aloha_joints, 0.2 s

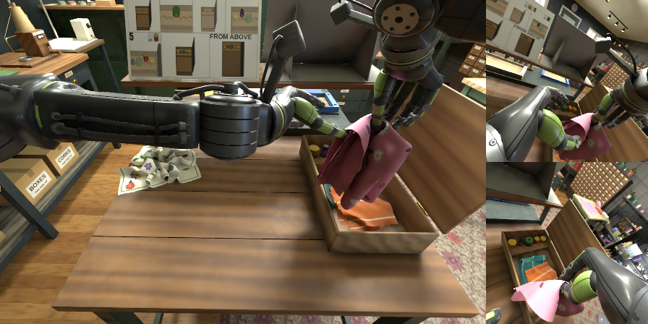R joints 138 39 -117 99 90 -100 102, 492 -254 326, 0 0 -100, 57 -82 0, 0, tips 12 33 123, 21 46 124, 7 48 126, -13 47 122, -28 49 109. L joints 109 20 -91 115 39 -55 154, 462 -138 343, 16 -90 -40, -99 -16 -2, 70, tips 15 -4 124, 21 -89 125, 4 -89 125, -13 -90 122, -27 -88 109. Torso joints 357. Base. Head 0 40. Camera 109 13 539, 76 -1 -65, 0 -100 1
[1.894, 0.349, -1.590, 2.011, 0.676, -0.961, 2.685, 0.73, 0.015, -0.004, 0.124, 0.021, -0.089, 0.125, 0.004, -0.089, 0.125, -0.013, -0.090, 0.122, -0.027, -0.088, 0.109, 2.405, 0.688, -2.046, 1.720, 1.571, -1.747, 1.789, 0.00, 0.012, 0.033, 0.123, 0.021, 0.046, 0.124, 0.007, 0.048, 0.126, -0.013, 0.047, 0.122, -0.028, 0.049, 0.109, 0.357, 0.000, 0.000, 0.000, -0.001, 0.699]

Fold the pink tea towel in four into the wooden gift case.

[1.894, 0.349, -1.590, 2.012, 0.676, -0.961, 2.685, 0.73, 0.015, -0.004, 0.124, 0.021, -0.089, 0.125, 0.004, -0.088, 0.125, -0.013, -0.090, 0.122, -0.028, -0.092, 0.108, 2.405, 0.687, -2.046, 1.720, 1.572, -1.747, 1.789, 0.00, 0.018, 0.060, 0.112, 0.019, 0.032, 0.117, 0.005, 0.038, 0.121, -0.013, 0.046, 0.122, -0.028, 0.049, 0.109, 0.357, 0.000, 0.000, 0.000, -0.001, 0.700]
